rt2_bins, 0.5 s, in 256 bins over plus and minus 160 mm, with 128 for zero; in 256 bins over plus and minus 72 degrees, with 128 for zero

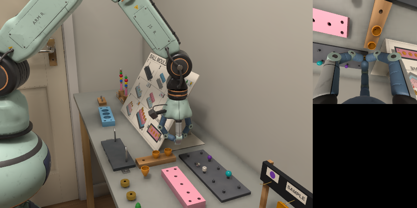R 445 -148 73, 0 0 -100, 29 96 0, 7, tips 0 -12 132, 10 5 132, -9 5 132. Base. Camera 82 -896 514, 34 87 -35, 93 -36 1

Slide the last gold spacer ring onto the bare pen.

0 83 191 159 128 128 128 255 128 126 129 131 130 129 126 129 129 128 128 128
